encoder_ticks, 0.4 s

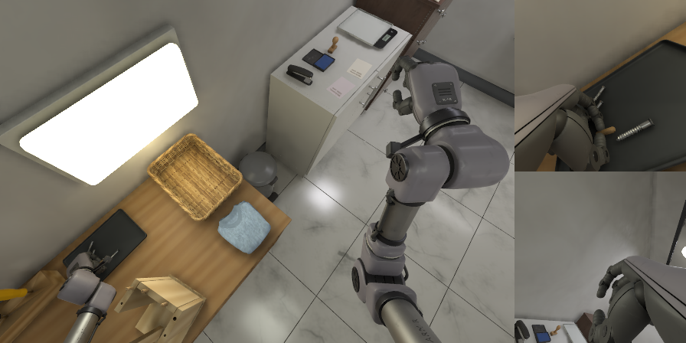R joints 23 8 131 6 -69 0, 582 -293 1317, 74 -4 -68, 68 9 73, 8, tips 15 30 108, 22 62 110, 5 43 74, -11 40 66, -27 38 59. L joints -29 33 81 -12 -40 87, 248 579 781, 0 1 -100, -52 -86 0, 0, tips 15 -37 108, 21 -54 109, 5 -44 68, -11 -40 60, -27 -38 55. Torso joints 585. Base. Head 0 66. Camera 220 0 1675, 41 0 -91, 0 -100 0
2311,2144,3534,2112,1262,2047,8,15,30,108,22,62,110,5,43,74,-11,40,66,-27,38,59,1718,2423,2972,1907,1590,3040,0,15,-37,108,21,-54,109,5,-44,68,-11,-40,60,-27,-38,55,585,0,0,2048,2048,2798

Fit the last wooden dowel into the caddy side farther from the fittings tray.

2311,2144,3534,2112,1262,2047,8,15,30,108,22,62,110,5,43,74,-11,40,66,-27,38,58,1699,2440,3006,1921,1570,3046,0,16,-41,107,21,-50,107,5,-45,65,-11,-41,58,-27,-39,52,585,0,0,2048,2047,2798
